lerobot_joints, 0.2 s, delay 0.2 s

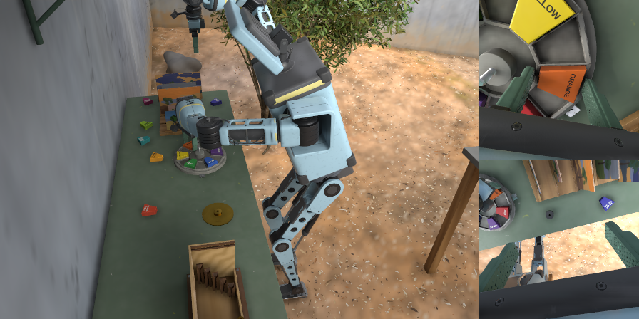R joints 10 134 32 96 135 -97 27, 406 -360 405, 0 0 -100, 0 -100 0, 110. L joints 106 -7 -96 70 -93 83 -69, 465 -114 36, -1 -1 -100, 53 -84 0, 62. Torso joints 446. Base. Camera 400 1376 1071, -8 -79 -61, -99 11 -1
{"right_j1.pos": 9.9, "right_j2.pos": 134.3, "right_j3.pos": 32.5, "right_j4.pos": 96.3, "right_j5.pos": 134.9, "right_j6.pos": -96.9, "right_j7.pos": 27.1, "right_grip.pos": 100, "left_j1.pos": 106.1, "left_j2.pos": -7.5, "left_j3.pos": -96.4, "left_j4.pos": 70.3, "left_j5.pos": -93.3, "left_j6.pos": 82.6, "left_j7.pos": -69.4, "left_grip.pos": 56, "t1.pos": 445.6, "forward.pos": 0.0, "left.pos": 0.0, "turn_left.pos": 0.0}

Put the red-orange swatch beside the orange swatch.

{"right_j1.pos": 9.8, "right_j2.pos": 134.4, "right_j3.pos": 32.6, "right_j4.pos": 96.3, "right_j5.pos": 134.9, "right_j6.pos": -96.9, "right_j7.pos": 27.2, "right_grip.pos": 100, "left_j1.pos": 111.2, "left_j2.pos": -1.6, "left_j3.pos": -92.6, "left_j4.pos": 75.5, "left_j5.pos": -89.7, "left_j6.pos": 87.0, "left_j7.pos": -67.1, "left_grip.pos": 67, "t1.pos": 445.7, "forward.pos": 0.1, "left.pos": 0.0, "turn_left.pos": 0.0}
